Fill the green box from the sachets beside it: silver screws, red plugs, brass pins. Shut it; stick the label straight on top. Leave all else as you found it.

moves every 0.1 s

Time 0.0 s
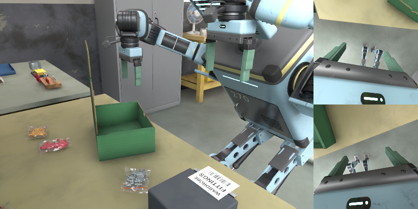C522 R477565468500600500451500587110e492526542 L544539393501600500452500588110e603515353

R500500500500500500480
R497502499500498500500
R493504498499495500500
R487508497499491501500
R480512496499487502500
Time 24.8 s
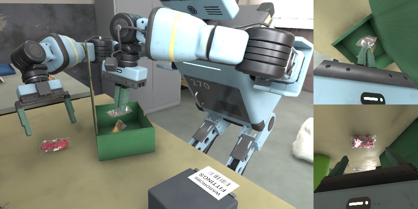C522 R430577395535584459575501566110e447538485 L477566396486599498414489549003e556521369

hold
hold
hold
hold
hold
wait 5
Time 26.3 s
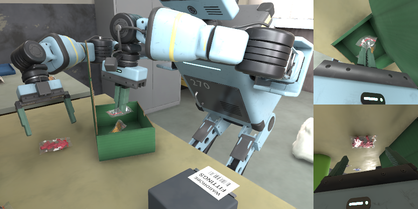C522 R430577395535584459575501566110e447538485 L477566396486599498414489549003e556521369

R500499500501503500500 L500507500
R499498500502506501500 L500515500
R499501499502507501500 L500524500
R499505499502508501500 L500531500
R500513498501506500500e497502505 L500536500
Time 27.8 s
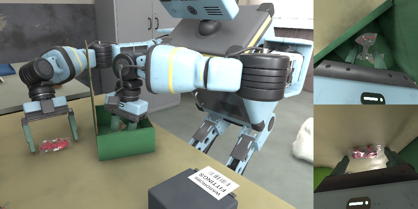C522 R431589392529586457583500555097e446542487 L477588396486599497414489549044e556532367

R500500500500500500460
R500500500500500500460
R500500500500500500490
R500500500500500500490
R500500500500500500490
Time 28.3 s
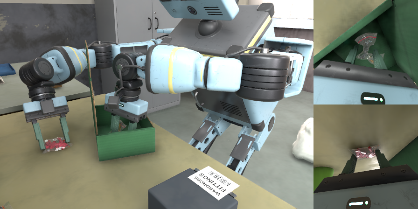C522 R431589392529586457583500555049e446542487 L477588396486599497414489549044e556532367

R500500500500500500490
R500500500500500500490
R500500500500500500490
R500500500500500500490
R500500500500500500490
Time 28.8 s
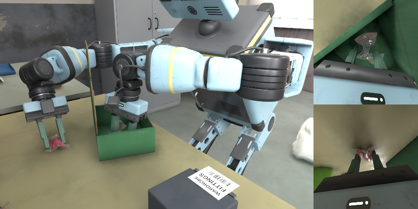C522 R431589392529586457583500555027e446542487 L477588396486599497414489549044e556532367

R500500500500500500490
R499501500500500500490
R499501500500500500490
R500500500500500500491
R501500500500500500493
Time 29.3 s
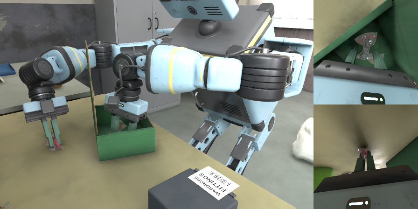C522 R430589392529586457583500555006e446542487 L477588396486599497414489549044e556532367

hold
hold
hold
hold
R500500500500500500490
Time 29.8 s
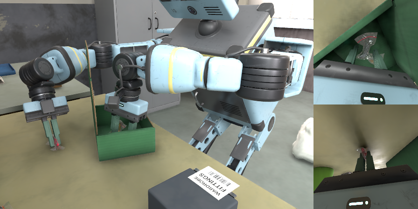C522 R431589392529586457583500555006e446542487 L477588396486599497414489549044e556532367

hold
hold
L500495500
L500486500
L500474499
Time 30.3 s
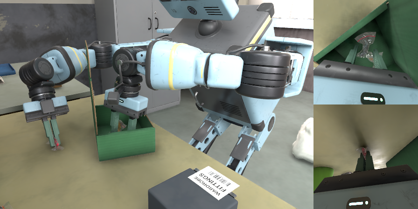C522 R431589392529586457583500555004e446542487 L477584396486599497414489549044e556530367

L501461498500502501500
Re500500501 L503457493499505502526e509479499
L505462485498509503500e514481496
R499496500 L507470478498512505500
R499487501 L509479474498515506500
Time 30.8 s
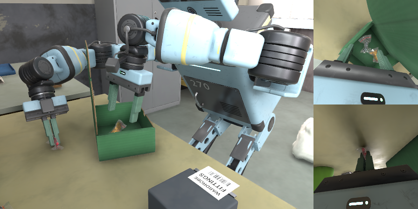C522 R430588393529586457583500555004e445542487 L479564389479598498423485562070e562522365

R498474506501498502500 L510484473497516506500
R495463513501495504500 L510486473497516506500
R492457520501492505500e497474511 L510487472497516506500
R491458527502490506500e496473515 L510489472497516506500
R492460531503489507500e496475519 L511489473497516506500
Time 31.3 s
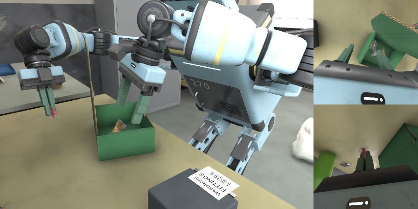C522 R427567403526589463575506566004e444531492 L485557373467594501449481584070e575523358

R494461532503489507500 L511489473497517506500
R499459531502488507500 L511489473497517506500
R504459531502488508500 L511491472497516506500
R509460530503488508500 L511491472497516506500
R515460529503488508500 L512491472497516506500e516503495
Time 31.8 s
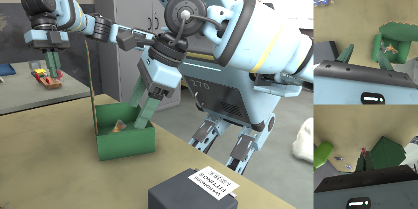C522 R428545420519594472557512581004e442519503 L491551358458590509480481596070e586527354

R522463527503488507500 L512492473497516506500e516502496
R528466524503488507500 L511492473497516506500
R535471519503488507500e505481515 L510493472497516506500
R541477514502489507500e506480511 L510494472497516506500
R544486508502489508500 L511494472496516506500
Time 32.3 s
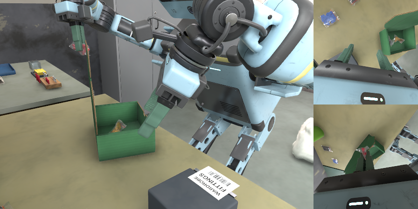C522 R447529431510597480535516592004e444508512 L497547343451585519513486598070e592529353

R547496500503488508500 L511495472496516506500
R546507491503488507500 L510495472497517506500
R541519484502488507500 L509496472497517506500
R533528480502488507500 L509496472497516506500
R526534476503488507500e508502473 L508496473497516506500
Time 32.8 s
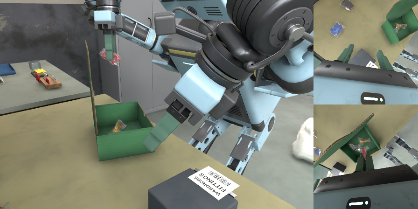C522 R469537424499599486511514598004e447505504 L503545327449580531544494589070e588530354

R519538473503488507500 L507497476497514505500
R513540472502488507500 L505497483497510504500
R508542472501489508500 L503498490498505502500
R505541472501489508500
R503535476502490506500
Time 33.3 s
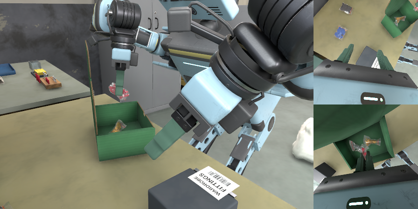C522 R474560409488599489487510599004e452512488 L505544321450579535556498583070e580527356

R501526483501493504500 L501500500500500500500
R500514491500496503500
R500505497 L500500500
hold
hold
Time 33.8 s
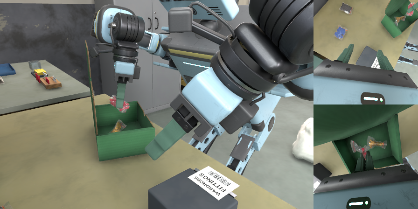C522 R475565405485598488482509598004e453515483 L505544321450579535556498583070e580527356

hold
hold
hold
hold
hold
hold
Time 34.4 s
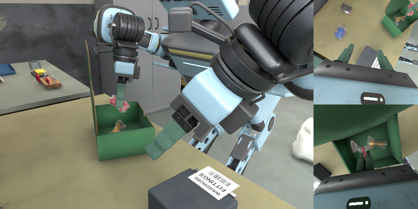C522 R475565405485598488482509598004e453515483 L505544321450579535556498583070e580527356

hold
hold
hold
hold
hold
hold
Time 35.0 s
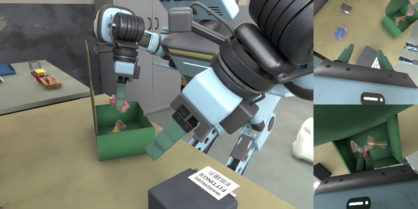C522 R475565405485598488482509598004e453515483 L505544321450579535556498583070e580527356

hold
hold
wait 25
R500506500e500500500
R500512499e500503498
R500520499e498508498
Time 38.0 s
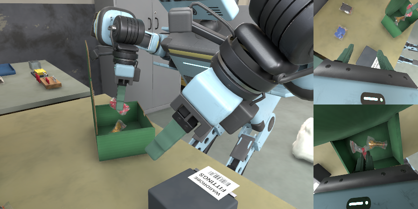C522 R474568405485598489482509598004e453516483 L505544321450579535556498583070e580527356

R500527500e496512499
R500530501e496513499
R499529500
R500522500
R500515500500500500540
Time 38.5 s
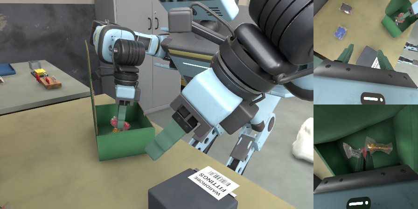C522 R474582405485598489482509598004e451523482 L505544320450579535556498583070e580527356

R500507500
R500502500
hold
hold
hold
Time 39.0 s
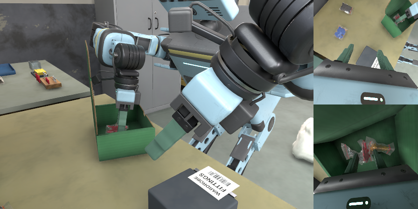C522 R474584405485598488482509598044e451524482 L505544321450579535556498583070e580527356

R500498500
R500490500
R500480500
R500468500499497501500
R499462501498494502527e502479508
